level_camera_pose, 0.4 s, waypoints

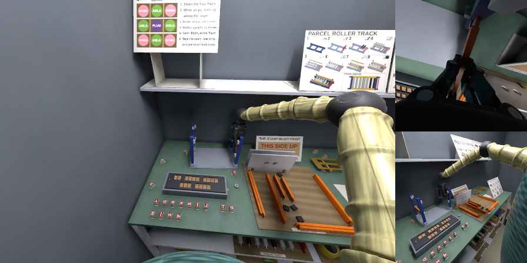R 283 632 740, 0 100 0, 100 0 -2, 11. Base. Camera 805, 0 58 81, 100 0 0
R571658435500600500600500498011 B500500500

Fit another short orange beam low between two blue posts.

R571661435500600500600500498000
